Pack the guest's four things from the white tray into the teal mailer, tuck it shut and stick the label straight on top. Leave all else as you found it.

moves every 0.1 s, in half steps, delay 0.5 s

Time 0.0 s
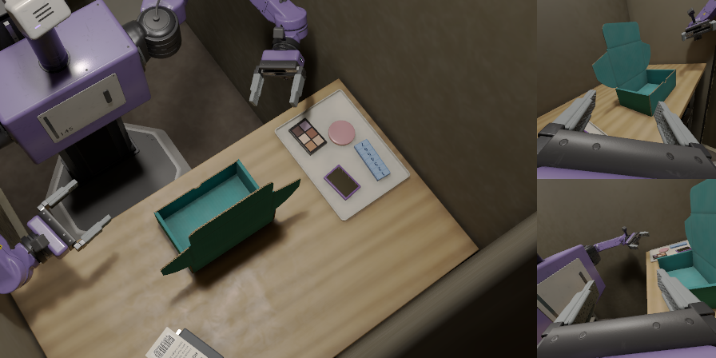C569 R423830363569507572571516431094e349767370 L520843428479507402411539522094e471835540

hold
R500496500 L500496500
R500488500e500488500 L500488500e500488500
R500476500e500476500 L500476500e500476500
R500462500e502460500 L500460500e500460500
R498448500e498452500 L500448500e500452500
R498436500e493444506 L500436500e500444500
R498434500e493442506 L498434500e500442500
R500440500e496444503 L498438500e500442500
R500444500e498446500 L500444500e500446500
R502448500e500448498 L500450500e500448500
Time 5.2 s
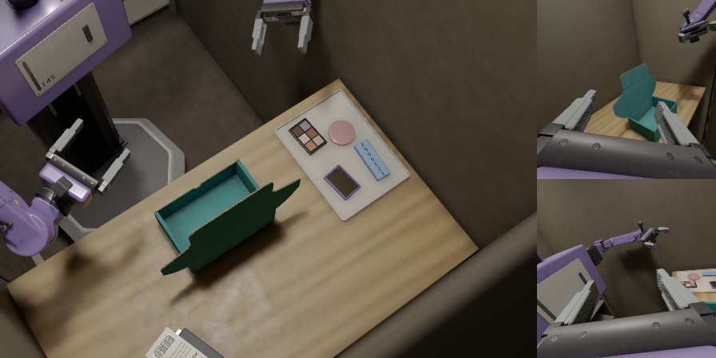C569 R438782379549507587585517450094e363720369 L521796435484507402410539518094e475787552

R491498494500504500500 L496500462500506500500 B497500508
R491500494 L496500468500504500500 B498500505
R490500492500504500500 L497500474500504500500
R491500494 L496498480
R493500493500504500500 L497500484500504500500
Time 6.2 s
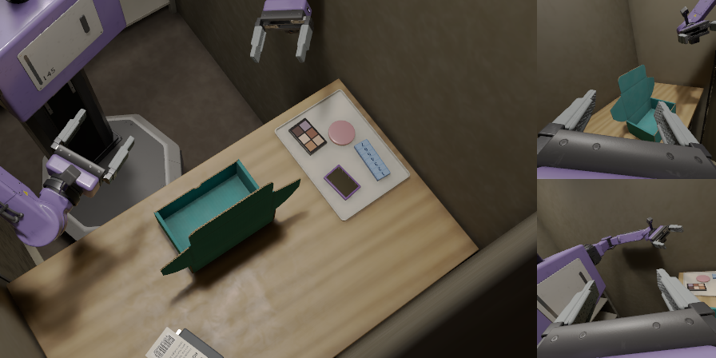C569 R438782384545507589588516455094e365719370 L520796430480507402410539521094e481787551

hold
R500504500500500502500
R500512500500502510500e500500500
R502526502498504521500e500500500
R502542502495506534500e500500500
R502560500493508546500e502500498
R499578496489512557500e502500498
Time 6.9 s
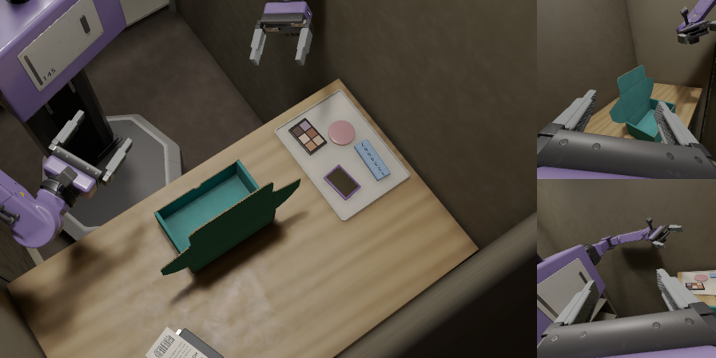C569 R438782384546507588587516453094e364719370 L520796428479507403411539522094e482787550

R496594491485516566500e504502497
R493608483478522574500e502502500
R486620472473528577500e504500499
R482626459464534577500e504500499
R478628443457540572500e504500499
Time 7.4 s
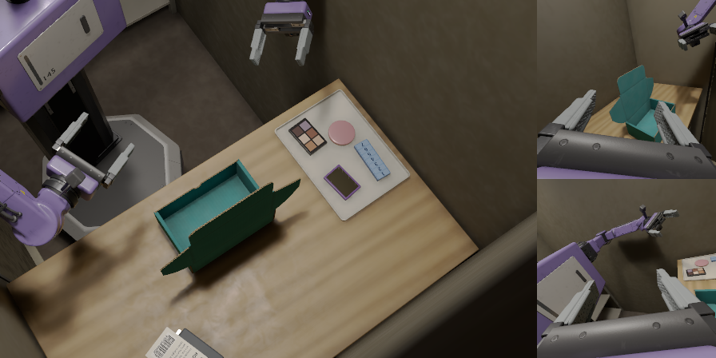C569 R438788384547516587582529451094e364719370 L520796429479507403411539522094e482787550

R479624427450546563500e504500501
R480614412444550554500e504500501
R488598398439552541500e504500501
R498578388436552527500e504500501
R512554385437552511500e504500501
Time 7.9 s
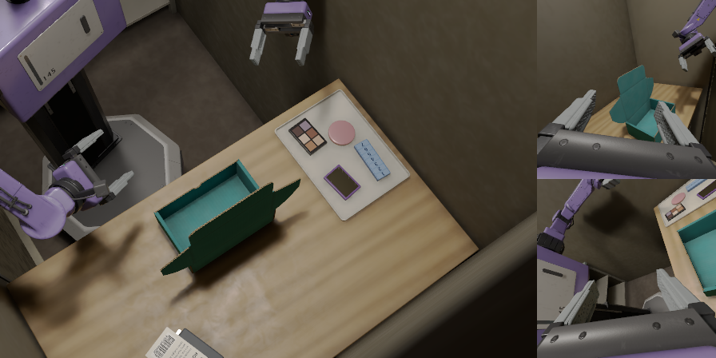C569 R437808381543547577555554436094e365720368 L520796429479507403411539522094e482787550

R525530389440548496500e504500501
R539506400445544480500e506500501
R550486412451538471500e506500501
R558472431460532463500e506500501
R561460449469524457500e506502501
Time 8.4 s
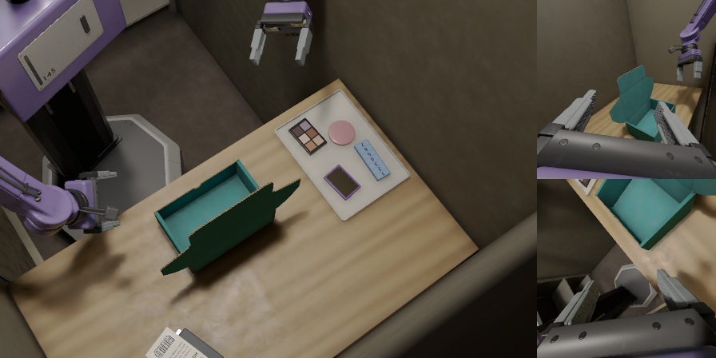C569 R433832364535585539507539408094e366721367 L520796429479507403411539522094e482787550

R560454465477518456500e504502499
R555452479483512456500e502502498
R547456491490508461500e502502498
R536462497493504467500e502502498
R527470501497502476500
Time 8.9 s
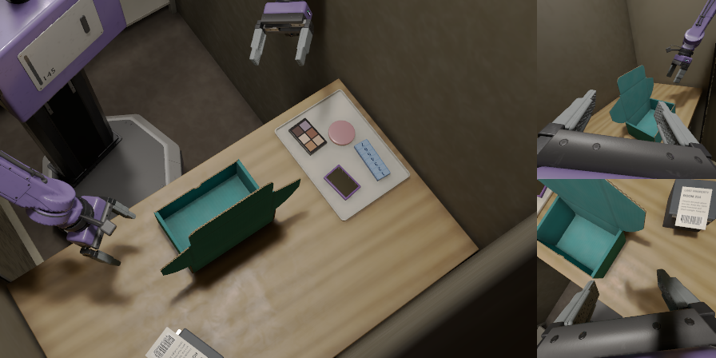C569 R441836342549586488475501403094e367721366 L520796429479507403411539522094e482787550

R517480503497502484500
hold
R504498499499500496500
hold
hold
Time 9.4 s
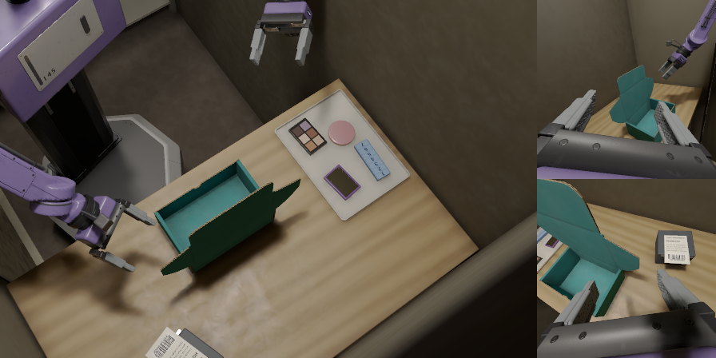C569 R452827337569567473465498406094e368721366 L520796429479507403411539522094e482787550

hold
R498500500
L502500500
L507500494500496500500
L518500486498490502500
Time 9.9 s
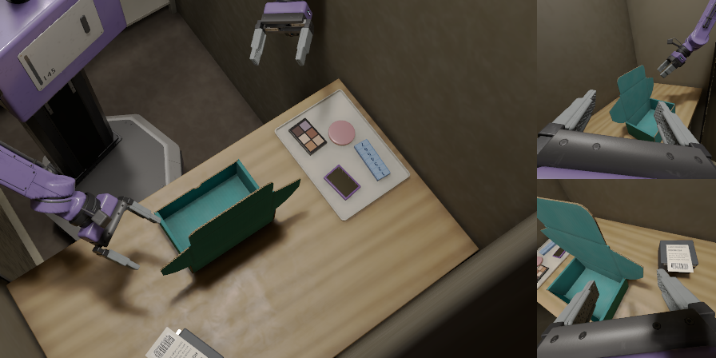C569 R454825337574561472465500406094e368722366 L520796429479507403411539522094e482787550

L533502473499482504500
L552504463497474507500
L568510454498466509500
L582518449498458513500
Re500498500 L593530447501452516500e536508464
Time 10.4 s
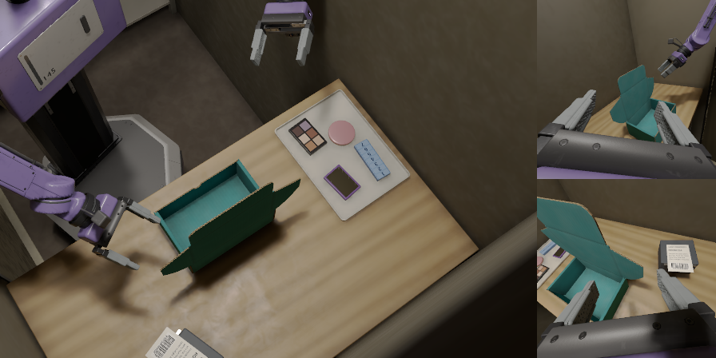C569 R454825337574561472465500406094e367722365 L520796428480507402410539521094e483787550

L604544448504444518500e536516458
L609564456506438521500e534530456
L611584465509432527500
L607604483515430532500
L596624499518430537500e522560457
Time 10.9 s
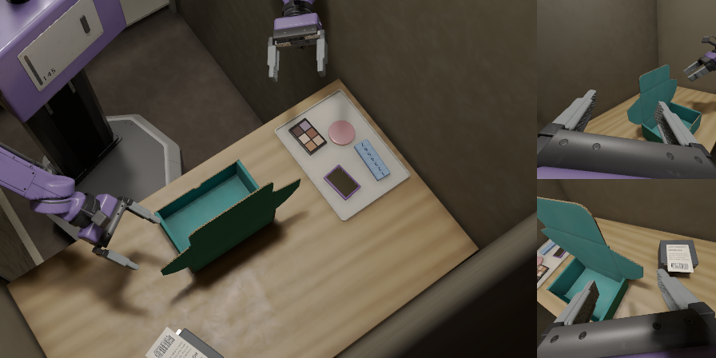C569 R454825337574561472465500406094e367722366 L531797421497505400406535505094e487787546

L581642518522432540500e514566460
L560656537527434543500e505572466
R500500500 L541664551530440547500e498570472
L518662560530446547500e493568477
L501654565530452547500e488564482
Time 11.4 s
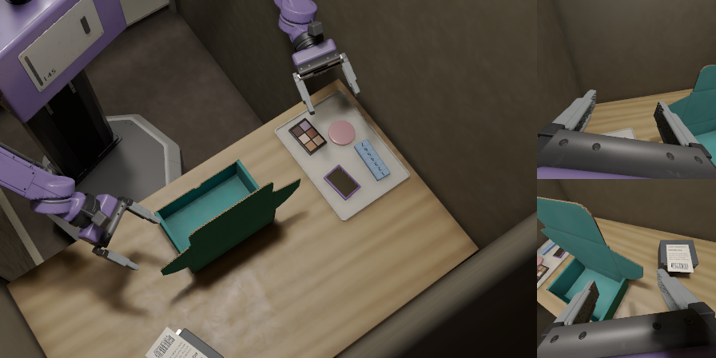C569 R454825337574562472465500406094e367722366 L554813412540514410409519462094e494792537

L488636564527460543500e487556486
L481614557524466538500e486546491
L478588545518476529500e488536492
L484558532512484520500e491524496
L489530516
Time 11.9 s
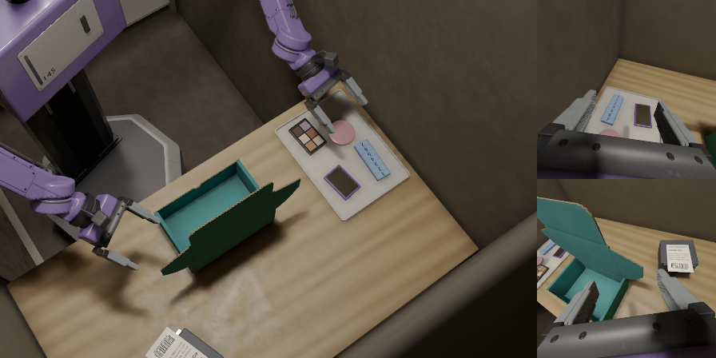C569 R454825337574562472465500406094e368722365 L565841419564542435427504431094e496806530

hold
hold
hold
L511522492502498500500e507504484
L524544485e513506471
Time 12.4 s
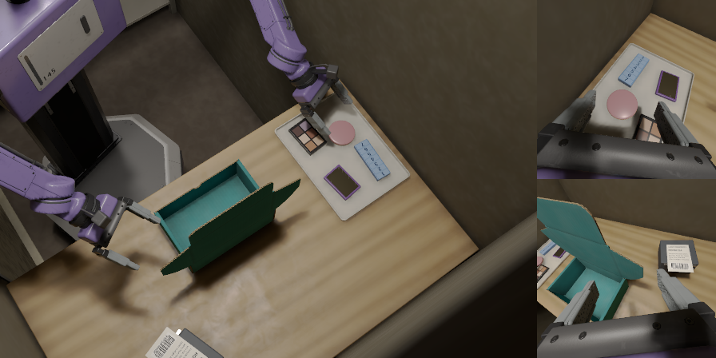C569 R454825337574561472465500406094e367722366 L561864430562567459444500417094e493815528

L533560479e516510458
L533560479e514510458
L525554483
L520544486
L511528494
L505514497
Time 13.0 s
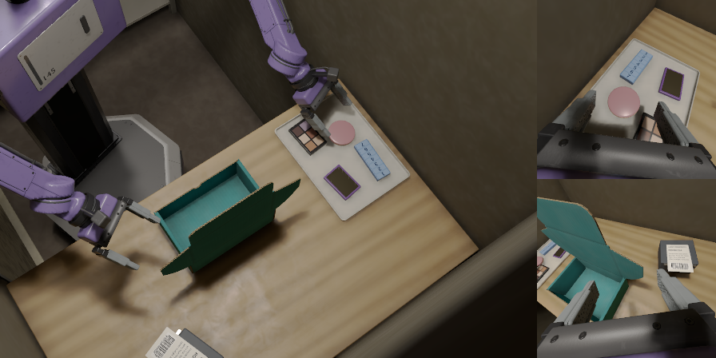C569 R454824337574561472465500406094e367722366 L562866430561568460445500416094e494816526

hold
L500502500500500500497
hold
L500502500500500500497
hold
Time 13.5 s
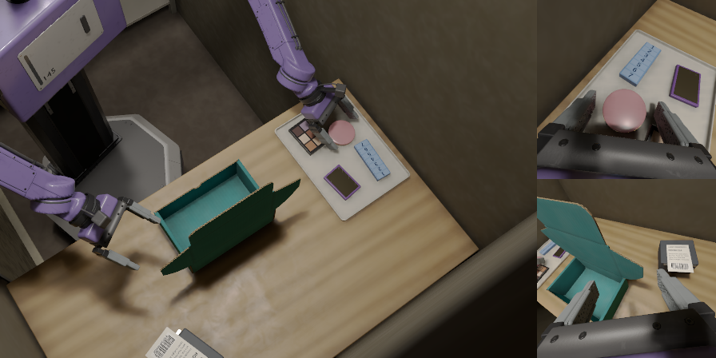C569 R454825337574561472465500406094e368722365 L568878426562568461446501416094e496819519

L500500500500500500497
hold
L500500500500500502497
hold
L500500500500500500497
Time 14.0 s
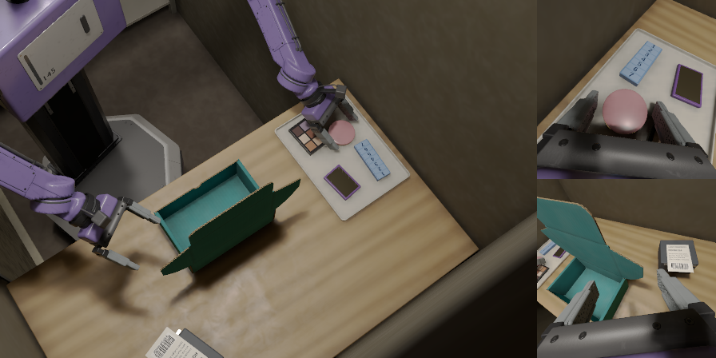C569 R454825337574561472465500406094e368722365 L568879426562568461446501416088e496819519

hold
L498500500500500500497
hold
L500500500500500500497
hold
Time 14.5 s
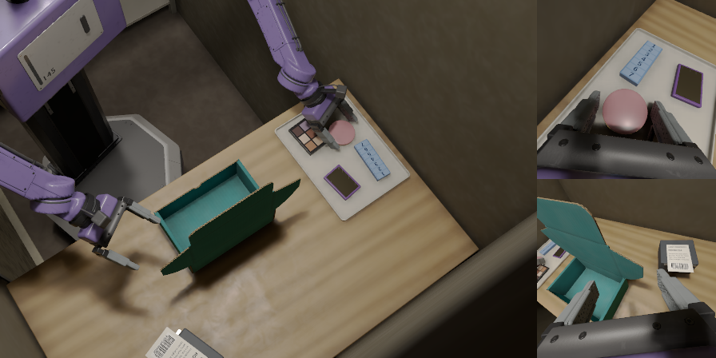C569 R454825337574561472465500406094e368722365 L568879426561569461446500416082e496819519

L500500500500500500497
hold
L500500500500500500497
hold
L500500500500500500497
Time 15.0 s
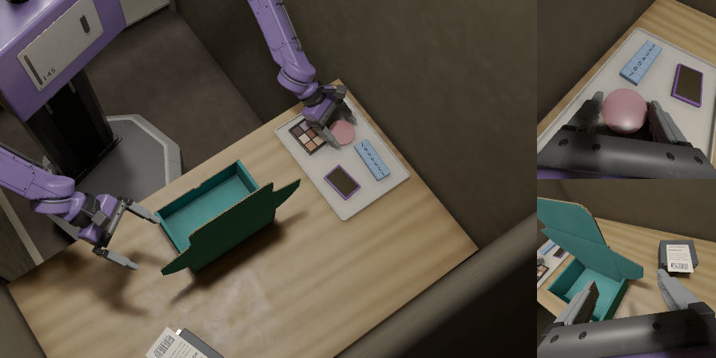C569 R454825337574561472465500406094e368722365 L568879426561569461446500416073e496819519

L500500500500500500497
L500500500500500500497
L500500500500500500497
L500500500500500500497
L500500500500500500497
L500500500500500500497
L500482500500500500497
L500452500500500500497
L497418496500500500497
L490396492500502500497
L469396476502504502497
L442414455503510504497e511480496
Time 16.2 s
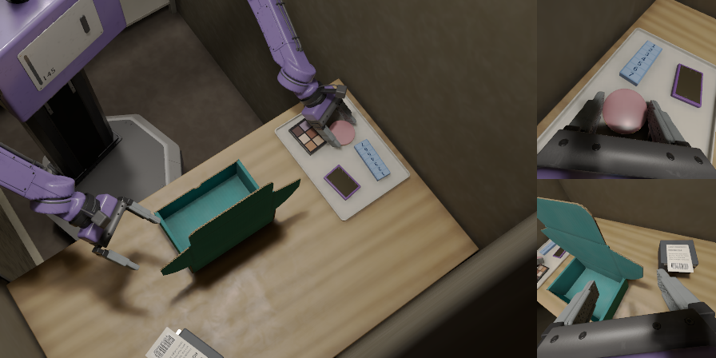C569 R454825337574561472465500406094e368722365 L568879426561569461446500416069e496819519

L415440433505514505497
L396464417506516507500
L388478412507518507500
L384486409507518507500
L384488411507518507500e510518439
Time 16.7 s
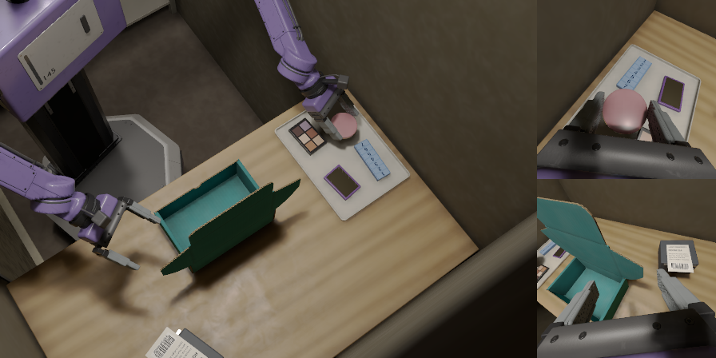C569 R454825337574561472465500406094e368722365 L567866425561568460446500416069e498813521

L384490411508518509500
L384490411506518509500
L386488409506518509500
L384488411506518507500e503510414
L384486411507518507500e500508408
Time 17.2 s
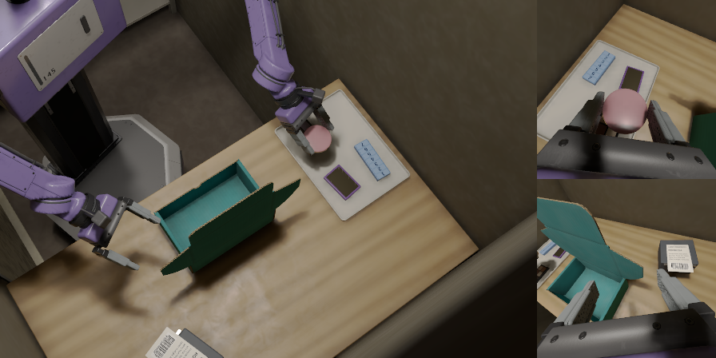C569 R454825337574562472465500406094e367722366 L547856409554573457436501423069e500813515

L384490411507520507500e495508405
L386492411507520507500e490504400
L402512418506516507500
L427540429503512505500
L460572445503508504500
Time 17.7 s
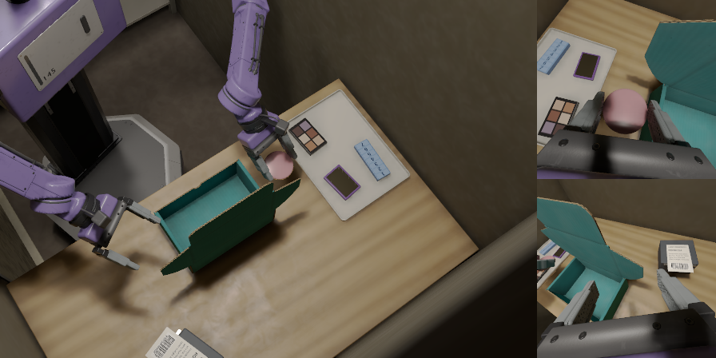C569 R454825337574562472465500406094e367722366 L525854392545577455428501431069e502815499

L488592460
L507598472
L513596481498500500497
L512586487498500500497e472540493
L509570492498500500497
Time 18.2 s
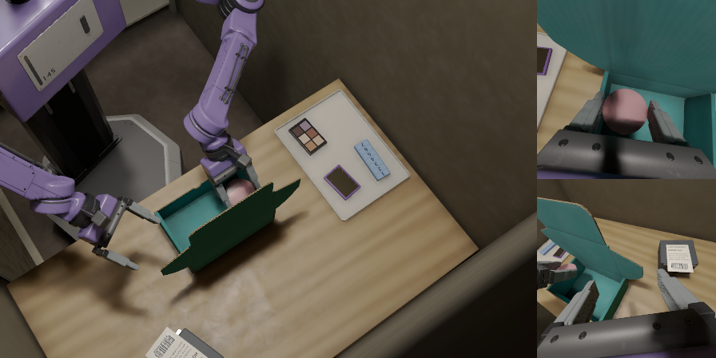C569 R454825337574561472465500406094e367722366 L501854373535582454419501441069e500817480

L507550496500500500514
L504530499
hold
hold
hold
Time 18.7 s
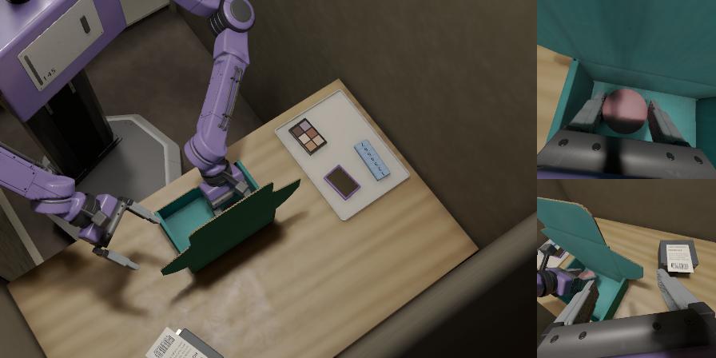C569 R454825337574562472465500406094e367722366 L501871366533582454418500442069e494825474

hold
hold
hold
L497470505
L494436509
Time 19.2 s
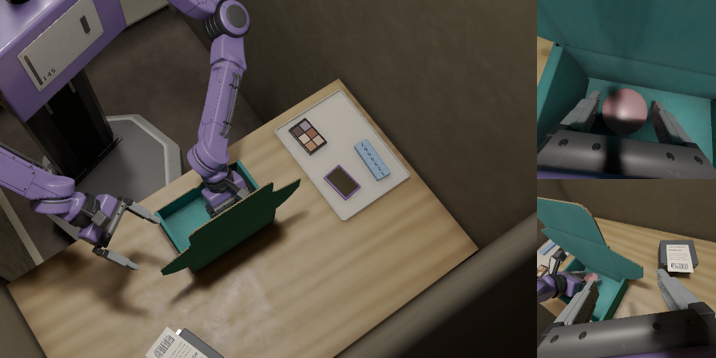C569 R454825337574561472465500406094e367722366 L501880365533582454418500443083e492828474

L487398517
L483382526e534456518
L484376542498500500500e537452531
L488382562498500498500e536456548
L497406588495498497500
L506434613495498495500
L514456628495496495500
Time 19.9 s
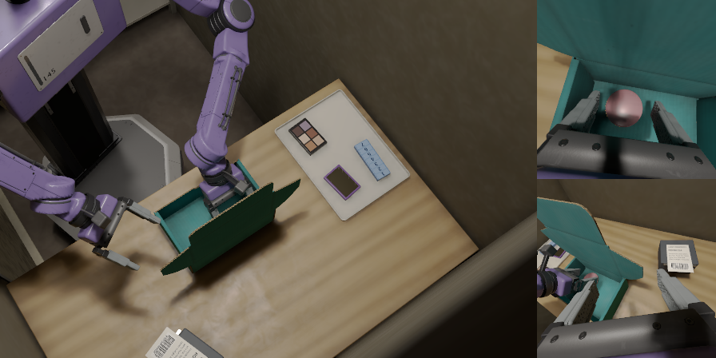C569 R454825337574561472465500406094e367722366 L500869367533582453418500443083e495824475

L517468635495496495500
L521474636493496495500
L527482635493498493500e481466657
L545492630491496494500e465460660
L561508620490496492497e455448650
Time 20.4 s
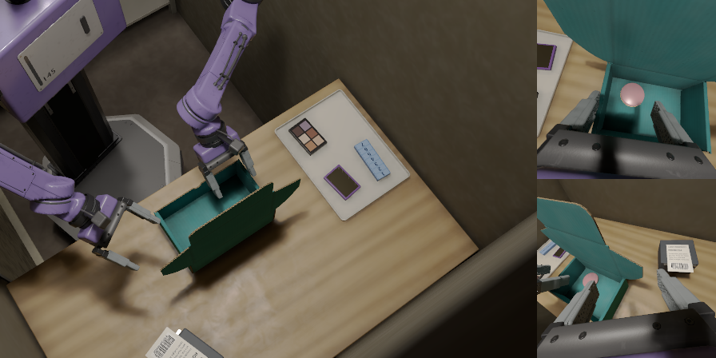C569 R454825337574561472465500406094e367722366 L499849383535580451418500442083e502816487

L585526599490496492500
L601544576490496492500
L612558549491496494500
L616566528491496494500
L619570515493498493500
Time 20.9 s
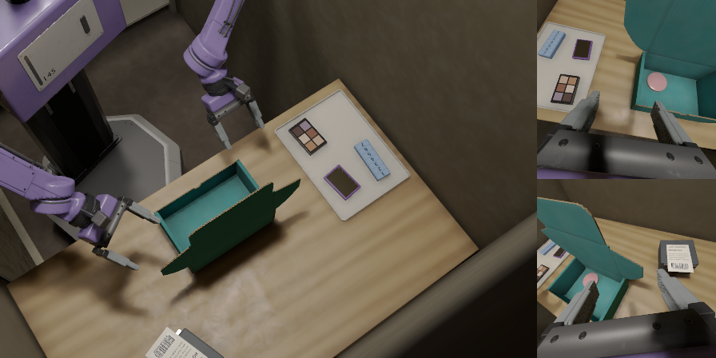C569 R454825337574561472465500406094e367722365 L505844410539575447420500440083e501809518

L616570509492498491500
L601562506493498493500
L578550505493498495500
L547530503495498497500
hold
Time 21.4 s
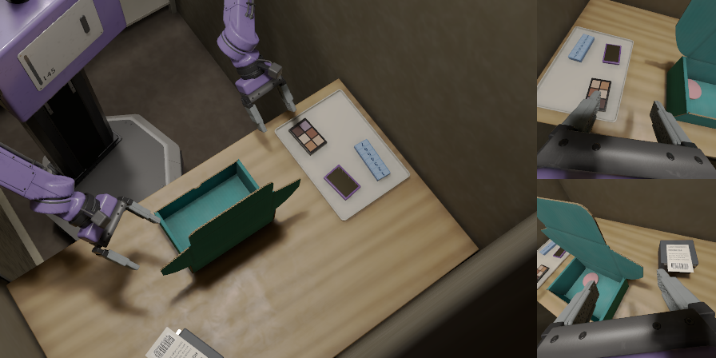C569 R454825337574561472465500406094e367722365 L526854423545569443422500438080e493801536

hold
L500500500
hold
hold
L510520488
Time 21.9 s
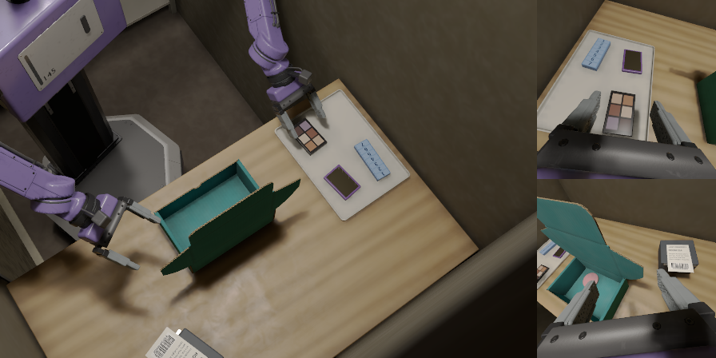C569 R454825337574562472465500406094e367722366 L543865424547565441422500437080e494805534

L520540476e504538471
L524556469
L527558470
L522552475
L514544481500500500497
L508528488
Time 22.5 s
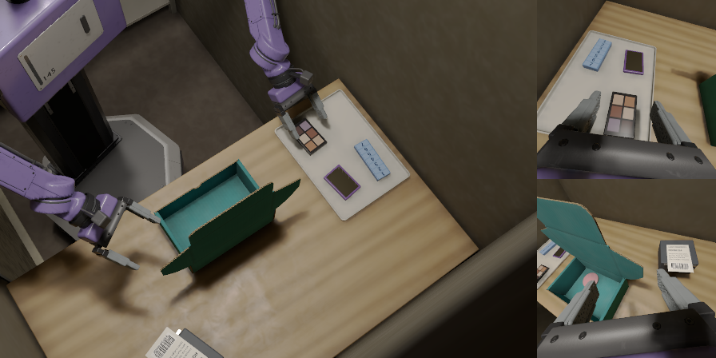C569 R454824337574561472465500406094e367722366 L544867423548565441422500437080e494806533

L503516495500498500497
hold
L500502500500500500497
hold
L500500500500500500497
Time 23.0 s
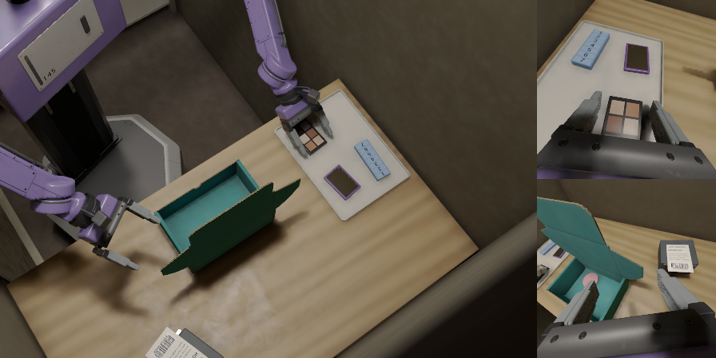C569 R454825337574562472465500406094e367722366 L549877418548565441422500437077e495814525

hold
L500500500500500500497
hold
L500498500500500500497
hold
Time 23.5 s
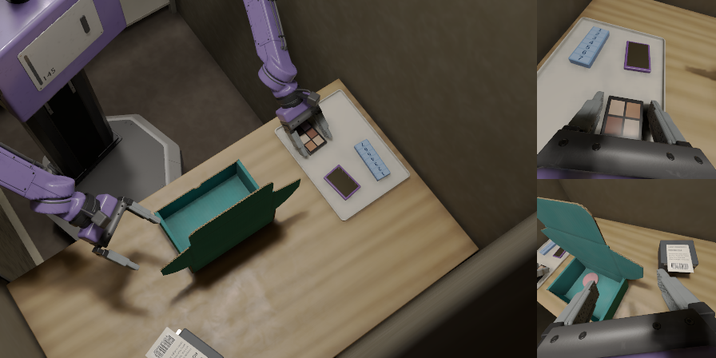C569 R454825337574561472465500406094e367722365 L549879417548565441422500437068e495815524

L500498500500500500497
L500500500
L500500500500500500497
hold
L500496500500500500497
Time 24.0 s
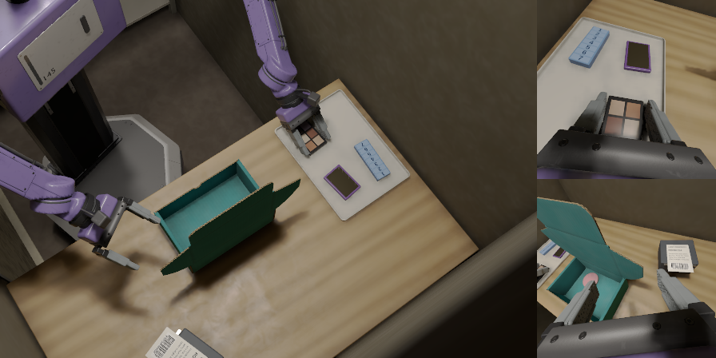C569 R454825337574561472465500406094e367722365 L549879417548565441423500437062e495815524

L500470500
L500440500500500500497
L495408495500500500497
L485396487502500500497e509466513
L463404467502502500497
L438424445502502502497
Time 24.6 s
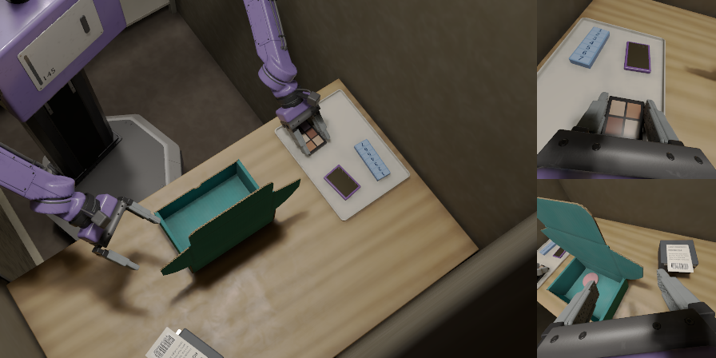C569 R454825337574561472465500406094e367722365 L549879417548565441423500437057e495815524

L418450425502504502497
L405470413503502504497
L400484408505504503497e514536426
L397488406505502503497
L398488408504504501497
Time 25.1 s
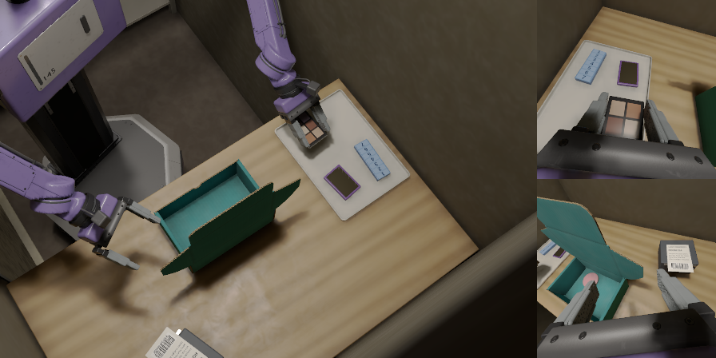C569 R454825337574561472465500406094e367722366 L546861415548565441422500437057e497809526

L398488408502504502497
L398488408502504502497
L396490407503504504500e499522392
L396490409e492518387
L396488409503504504500e487512386
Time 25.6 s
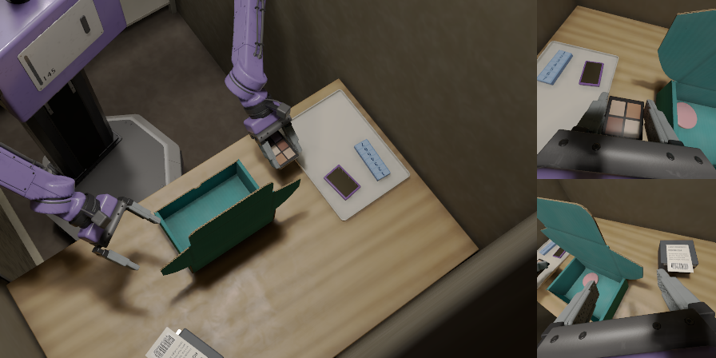C569 R454825337574562472465500406094e367722366 L527855397545568442421500439057e500814514

L398488408503502504500e481506384
L398488408505504503500e474502383
L400494408e466502384
L407504411502504502500e458502392
L430532424502502502500e455514417
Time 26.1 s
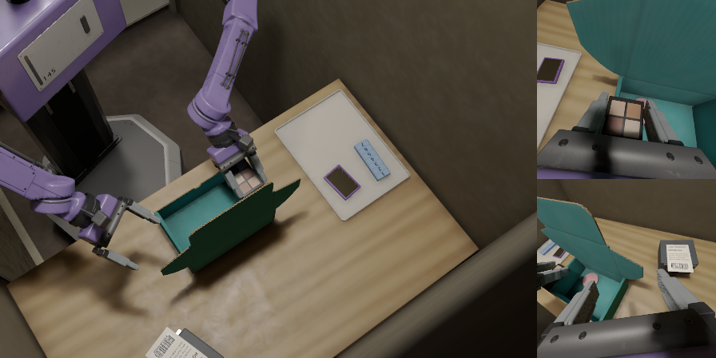C569 R454825337574562472465500406094e367722366 L506853377543569442420500440057e501819493

L460560441
L488586460500502502500
L504596471
L512594479
L513588485
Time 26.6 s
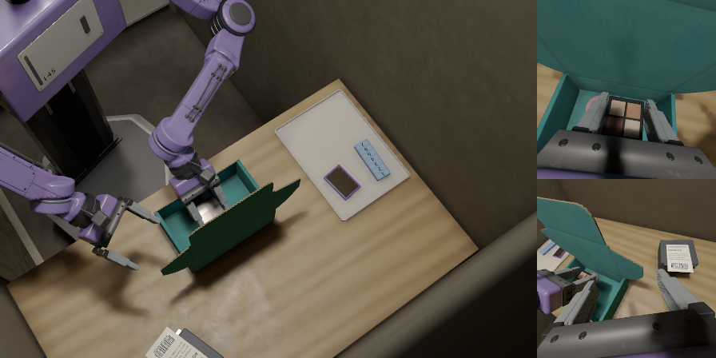C569 R454825337574561472465500407094e367722366 L486852358541572443419501442057e495820469

L510576490
L507560494500500500514
L504538499
L502520502
hold
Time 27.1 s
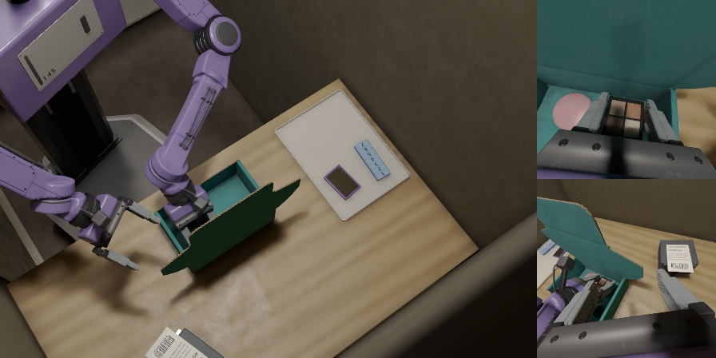C569 R454825337574562472465500406094e367722366 L483869350540572444418500443057e487825461

hold
hold
hold
L497468507e509496504
L492434512
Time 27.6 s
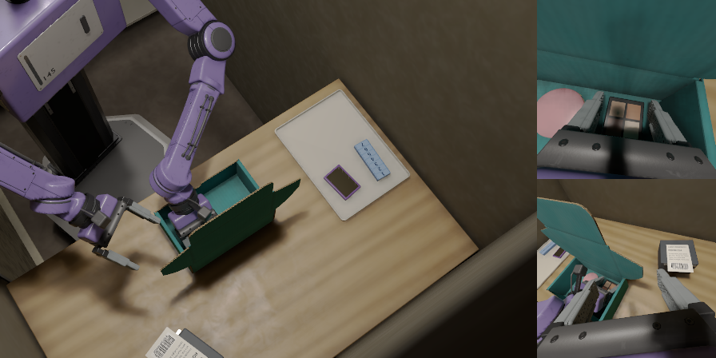C569 R454825337574561472465500406094e367722366 L484879349540572444418500443071e483829460

L487394519
L487378527
L506378540500498500500
L531392553500498498500
L568428564498496498500e548472566
L596462572498496498500e542488585
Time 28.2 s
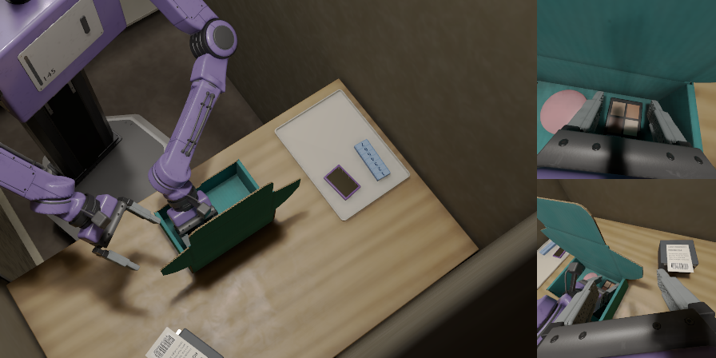C569 R454825337574562472465500406094e367722366 L484873350540572443418500443071e485829461

L618492578498494498500e534500599
L624502579497496496503e529498602
L624506579497494496500e522496600
L624506577e517492596
L622508577498494498500e512490591
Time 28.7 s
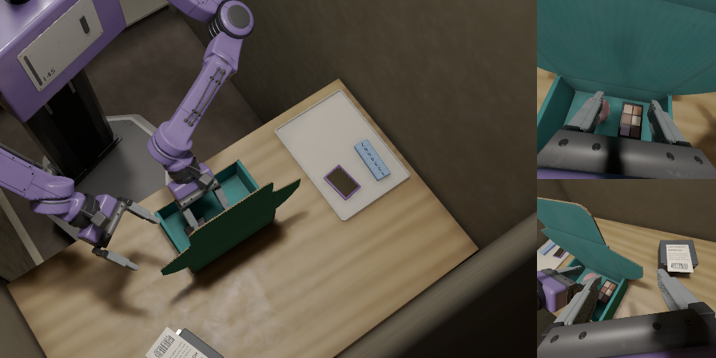C569 R454825337574561472465500406094e367722366 L487853358541571443418500442071e495819467

L624506577497494496500e507488586
L624508577e504486581
L625508575497496496500e500486571
L626514570497496496500
L629518564495494497503
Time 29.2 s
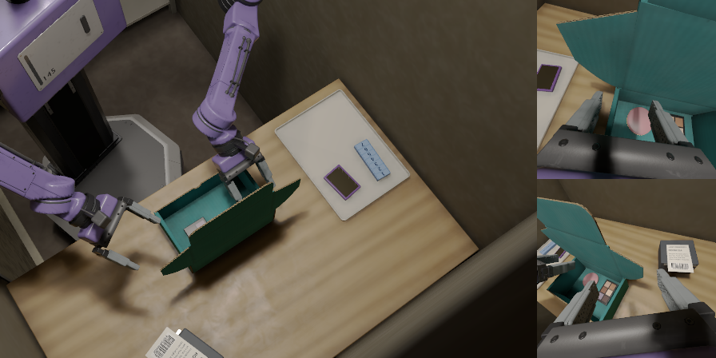C569 R454825337574561472465500406094e367722365 L514852375544570443421500439074e500819488

L628534548495492497500
L624546528495492497500
L605556505495494497500
L582554490497494496500
L548538486
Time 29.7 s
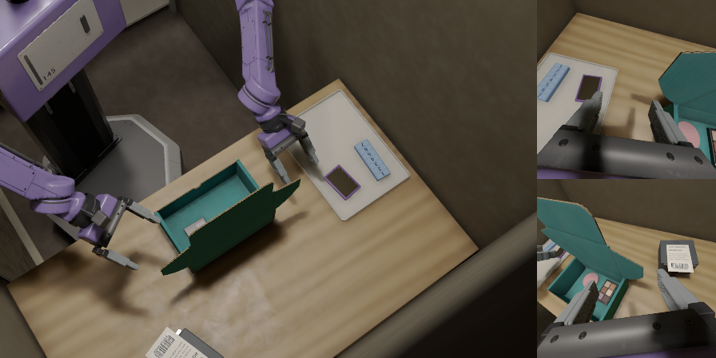C569 R454824337574561472465500406094e367722365 L540854391547568443423501437074e501816504

L523520491
hold
L500500500
hold
hold
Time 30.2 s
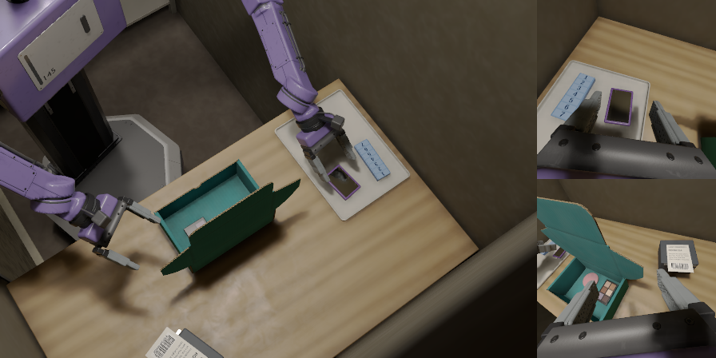C569 R454825337574562472465500406094e368722365 L562864395551565444426500433077e501817503

L512520487
L522540477e492522461
L529556470
L529558470
L523552475
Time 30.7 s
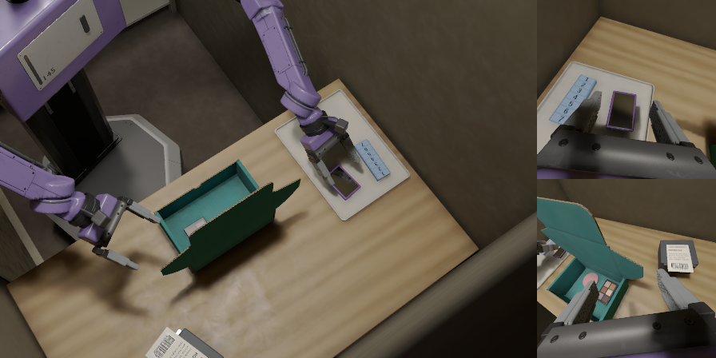C569 R454824337574561472465500406094e368722365 L564865394552565444426501433077e501818500

L518544480498500500497
L510528488498500500497
L505514495500500500497
hold
L500502500500500498497
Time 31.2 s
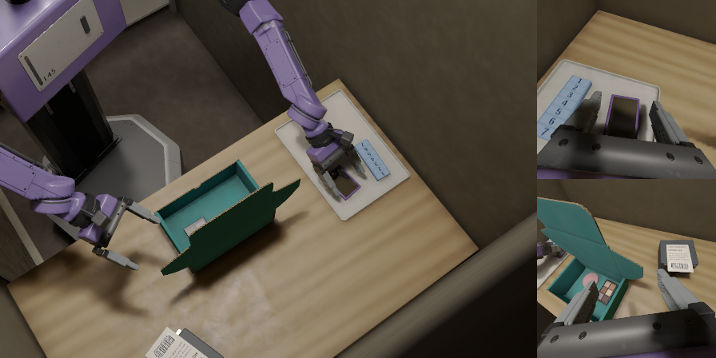C569 R454825337574561472465500406094e367722366 L568873390551565444426500433077e499821493

hold
L498502500500500500497
L500500500
L500500500500500500497
hold
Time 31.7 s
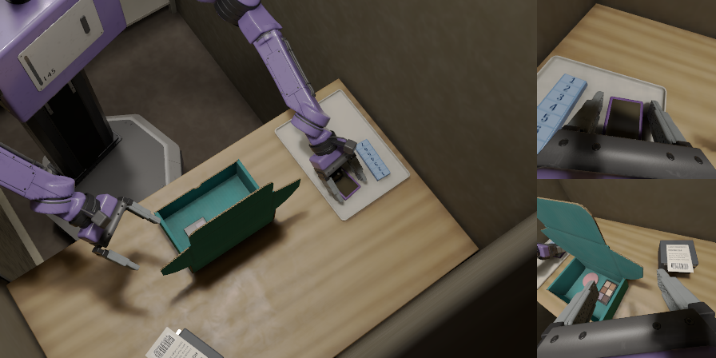C569 R454825337574561472465500406094e367722366 L570879388551565444426500433068e498823487

L500500500500500500497
hold
L500500500500500500497
hold
L500500500500500500497
